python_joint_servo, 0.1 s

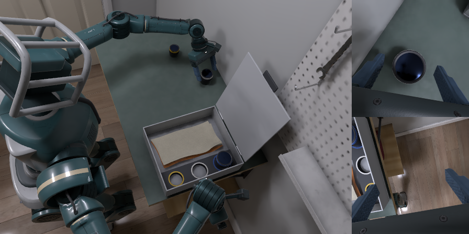R joints 109 82 -88 115 -87 95 -147, 406 -386 207, 26 1 -97, 0 -100 -1, 110. L joints 83 27 -85 48 108 -68 -54, 656 166 58, 17 -46 -87, -94 -34 0, 83. Torso joints 316. Base. Camera 164 -510 1119, 24 42 -87, 93 -36 7
right.servo_j([1.901, 1.436, -1.531, 2.009, -1.510, 1.661, -2.559])
right.gripper.move(0.110)
left.servo_j([1.443, 0.465, -1.482, 0.831, 1.878, -1.192, -0.949])
left.gripper.move(0.083)
torso.move(0.316)
base.move(0.000, 0.000, 0.000)

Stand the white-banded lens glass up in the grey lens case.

left.servo_j([1.434, 0.453, -1.480, 0.818, 1.874, -1.182, -0.953])
